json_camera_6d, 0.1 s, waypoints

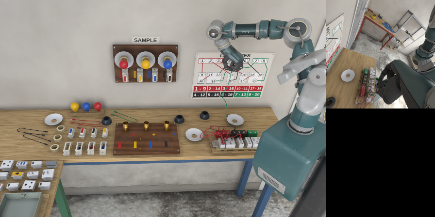R 321 -171 1339, -4 78 63, 95 23 -22, 0, tips 17 39 107, 19 53 109, 7 46 62, -10 43 55, -23 42 50. Base. Camera 1916, 3 -78 -63
{"arm": {"position": [0.321, -0.171, 1.339], "rotation": [0.313, -0.588, 0.746, 0.949, 0.228, -0.218], "gripper": 0.000, "thumb": [0.017, 0.039, 0.107], "index": [0.019, 0.053, 0.109], "middle": [0.007, 0.046, 0.062], "ring": [-0.010, 0.043, 0.055], "little": [-0.023, 0.042, 0.050]}, "base": [0.000, 0.000, 0.000]}

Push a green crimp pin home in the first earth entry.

{"arm": {"position": [0.313, -0.172, 1.348], "rotation": [0.863, -0.223, 0.453, 0.493, 0.564, -0.662], "gripper": 0.000, "thumb": [0.023, 0.066, 0.085], "index": [0.026, 0.026, 0.085], "middle": [0.006, 0.045, 0.062], "ring": [-0.010, 0.043, 0.055], "little": [-0.022, 0.042, 0.051]}, "base": [0.000, 0.000, 0.000]}
